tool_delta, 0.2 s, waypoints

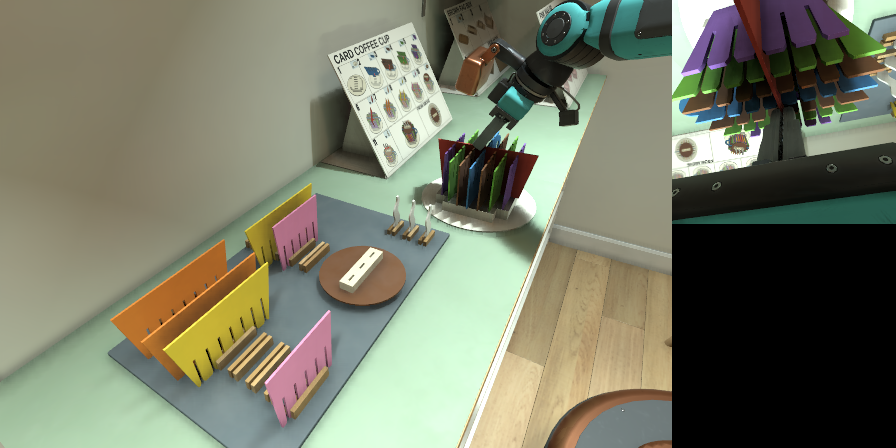R 263 329 726, -42 87 27, -54 0 -84, 2. Camera 462, -3 57 82, 100 5 0

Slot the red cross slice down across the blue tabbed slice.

R502499503500500500498
